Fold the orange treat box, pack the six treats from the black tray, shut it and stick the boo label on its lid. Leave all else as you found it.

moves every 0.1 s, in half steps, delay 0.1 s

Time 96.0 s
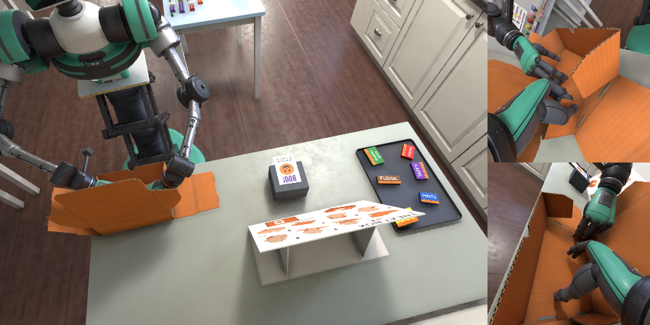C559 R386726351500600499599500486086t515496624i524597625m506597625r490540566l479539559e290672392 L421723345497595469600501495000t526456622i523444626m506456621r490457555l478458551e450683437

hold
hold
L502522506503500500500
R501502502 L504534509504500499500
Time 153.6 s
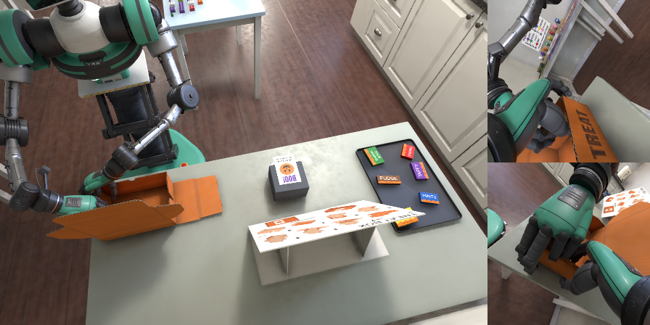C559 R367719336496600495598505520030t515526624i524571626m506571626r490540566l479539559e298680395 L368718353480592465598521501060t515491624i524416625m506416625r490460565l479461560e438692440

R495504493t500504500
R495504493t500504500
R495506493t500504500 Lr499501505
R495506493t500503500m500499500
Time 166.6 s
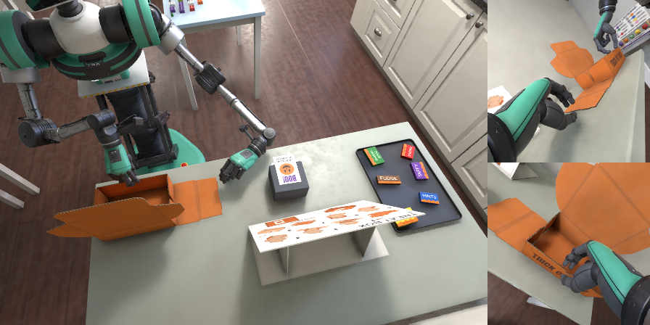C559 R398712366501600500527499404014t516533623i523562625m506562625r490540566l479539559e312691404 L478722369447566447547575547016t515469624i524438625m506437625r490460566l479461560e464689463

R499536496t501515495i499492497m500493497r500500497l500501498 L500494507
Rt499500500i500501500m500499500r499500500l500500501
Rt499493502i501504501m500502501r500500501l500500501
Rt499490503m500502502
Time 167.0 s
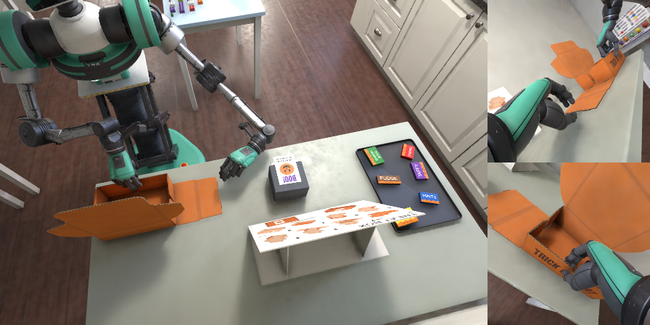C559 R397718365500600499527499404005t515539622i523559624m506559624r490540565l479539559e310693406 L478721370448567447547574548016t515469624i524438625m506437625r490460566l479461560e464690466

Ri500503501m500497501
hold
Rm500496500
Rm500495500
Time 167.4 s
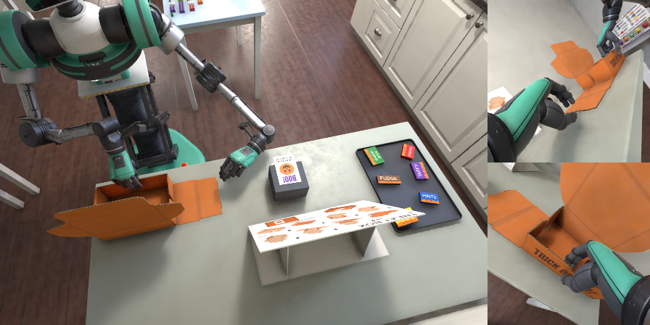C559 R397718365500600499527499404014t515531624i523563625m506557625r490540566l479539560e310693406 L478721370448567447547574548016t515469624i524438625m506437625r490460566l479461560e464690466

hold
Rt500501500i500499500m500500499
Rt502515496i499492498m500495497r500500498l500500499
Rt503530488i498485495m499488493r500500497l500500497
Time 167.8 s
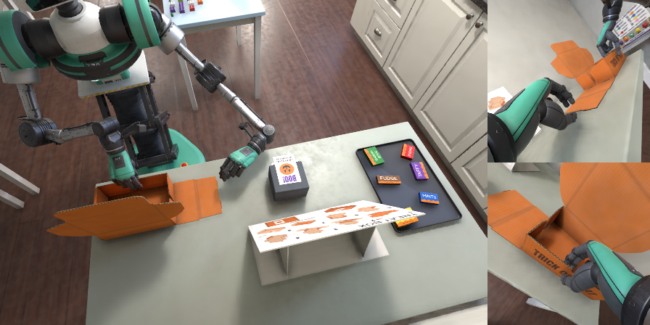C559 R397718365500600499527499404009t515534624i523561625m506555624r490540566l479539560e310693406 L478721370448567447547574548016t515469624i524438625m506437625r490460566l479461560e464690466

Rt505536481i498481492m499483490l501500497
Rt504529484i498487494r500500497
Rm499482490r500500497l501501498
Rl500500498
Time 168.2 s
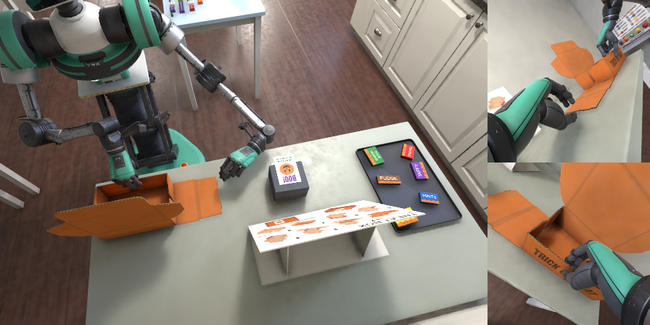C559 R397718365500600499528499404000t516542621i523555623m504553623r490540562l479539557e310693406 L478721370448567447547574548016t515469624i524438625m506437625r490460566l479461560e464690466

Ri498487494r500500497l500500498
Rr500500497l500500498
hold
R499496498503502500500r499501498l500501498
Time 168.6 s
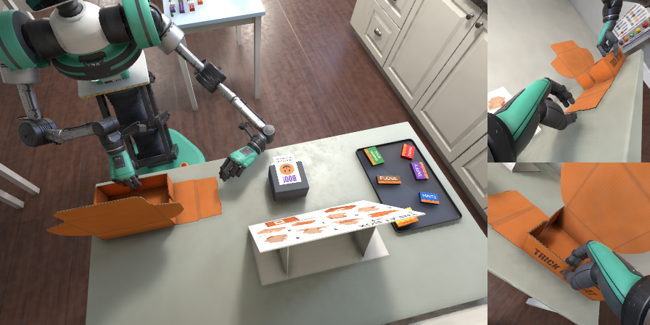C559 R397718365500600499528499404000t516542622i521555623m506553624r491540559l479540554e310693406 L478721370448567447547574548016t515469624i524438625m506437625r490460566l479461560e464690466

R501474487510502503500
R504448475518500504500e528462463
R507438465522500507500t503528485r500501499l500501499e528438446
R507444465522500507500e523432447
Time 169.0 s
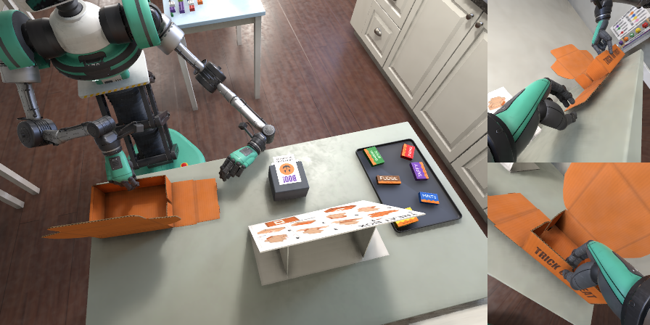C559 R398710360497599510527510404000t516542622i521555623m506552624r490541557l478541552e315686399 L478721370448567447547574548016t515469624i524438625m506437625r490460566l479461560e464690466

R504464478e513456466
Rm499483489r500501499l500501499
hold
R498498501500500500500
